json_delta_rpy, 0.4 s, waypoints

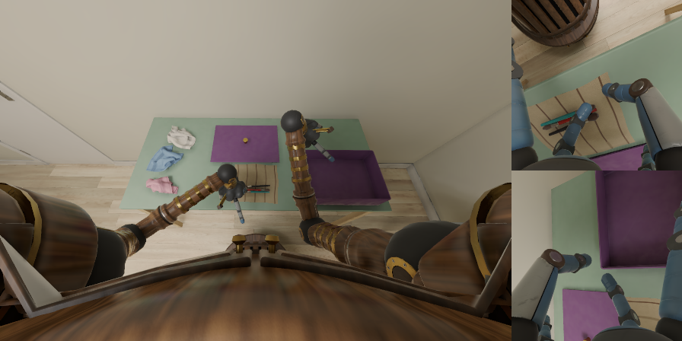R 633 -277 1102, 33 -52 -79, -45 65 -61, 31, tips 0 -25 179, 144 0 160, 0 25 179, -146 0 157. L 413 117 879, 0 0 -100, -34 94 0, 31, tips 0 26 179, 146 0 157, 0 -25 178, -146 0 158. Base. Head 0 62. Camera 100 1 1786, 47 0 -88, 0 -100 0

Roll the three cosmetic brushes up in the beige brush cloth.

{"right": {"position": {"x": 17.1, "y": 56.7, "z": -7.3}, "rotation": {"roll": 24.2, "pitch": -10.3, "yaw": -9.8}, "thumb": {"thumb_x": 0.0, "thumb_y": 0.0, "thumb_z": 0.1}, "index": {"index_x": 2.6, "index_y": 0.0, "index_z": -2.5}, "middle": {"middle_x": 0.0, "middle_y": 0.1, "middle_z": 0.1}, "ring": {"ring_x": -0.1, "ring_y": 0.0, "ring_z": -0.1}}, "left": {"thumb": {"thumb_x": 0.0, "thumb_y": -0.1, "thumb_z": 0.0}, "index": {"index_x": -0.1, "index_y": 0.0, "index_z": -0.5}, "middle": {"middle_x": 0.0, "middle_y": -0.2, "middle_z": 0.3}, "ring": {"ring_x": -0.1, "ring_y": 0.0, "ring_z": -0.1}}, "base": {"forward": 0.0, "left": 0.2, "turn_left": 0.0}, "head": {"pan": 0.1, "tilt": 0.0}}
